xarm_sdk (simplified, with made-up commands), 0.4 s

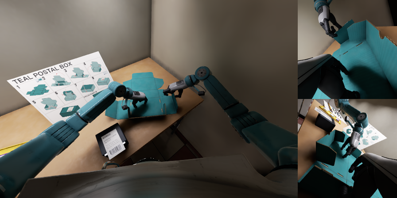R 492 -188 910, 3 13 -99, 19 97 13, 26, tips 17 19 106, 16 76 107, 7 43 74. L 485 12 857, 1 0 -100, -38 93 -1, 34, tips 16 -14 124, 15 -81 126, 6 -44 74. Base. Head -6 54. Camera 118 -7 1415, 59 -6 -81, -10 -99 0
right.set_servo_cartesian([492.0, -188.0, 909.6, 172.3, 0.0, 168.8])
right.set_gripper_position(229)
right.move_thumb(16.8, 18.8, 105.9)
right.move_index(16.5, 75.9, 107.2)
right.move_middle(6.5, 43.4, 74.3)
left.set_servo_cartesian([485.4, 11.9, 857.3, -179.6, 0.4, -157.7])
left.set_gripper_position(297)
left.move_thumb(15.5, -13.7, 124.3)
left.move_index(15.1, -80.9, 125.5)
left.move_middle(6.2, -43.6, 74.0)
base.move(0.0, 0.0, 0.0)
head.move(-5.8, 53.9)

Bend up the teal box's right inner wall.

right.set_servo_cartesian([492.9, -157.7, 894.2, 171.8, -0.2, 168.6])
right.set_gripper_position(246)
right.move_thumb(17.2, 16.1, 106.1)
right.move_index(16.5, 76.0, 107.2)
right.move_middle(6.5, 43.4, 74.4)
left.set_servo_cartesian([482.7, 14.7, 837.5, -180.0, 0.0, -157.6])
left.set_gripper_position(311)
left.move_thumb(17.3, -15.2, 124.7)
left.move_index(14.9, -86.6, 125.4)
left.move_middle(6.2, -43.6, 73.9)
base.move(0.0, -0.1, 0.0)
